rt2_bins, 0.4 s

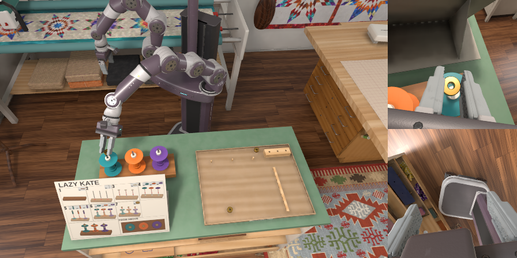R 205 -419 1030, 0 0 -100, -93 -38 0, 94. L 676 -4 1083, 68 17 -71, 25 -97 1, 24. Base. Camera 993 588 2021, -53 -28 -80, -50 87 2

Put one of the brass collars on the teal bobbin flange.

0 128 128 128 128 128 128 0 129 120 121 128 128 127 254 128 128 128
